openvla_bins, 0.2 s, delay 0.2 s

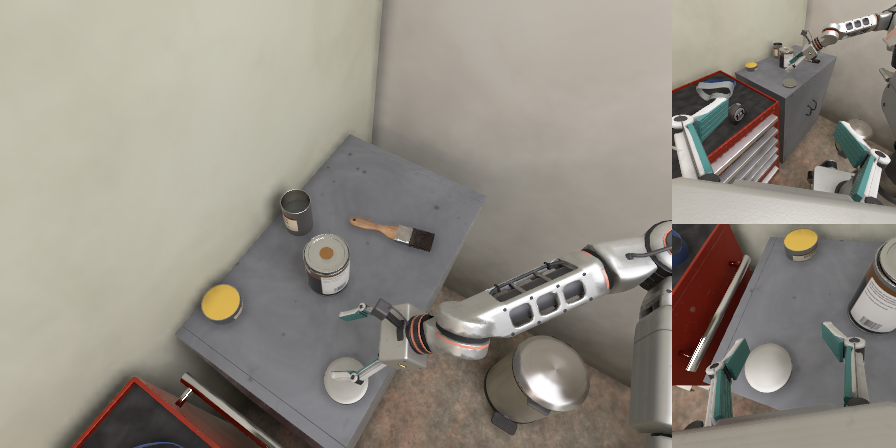R 15 240 797, -70 29 66, 14 -84 53, 105. L 20 653 258, -6 -59 80, 99 8 13, 144. Camera 900, -2 -54 -84

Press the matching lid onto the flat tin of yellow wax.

129 135 128 128 125 126 192 128 128 128 128 128 128 255
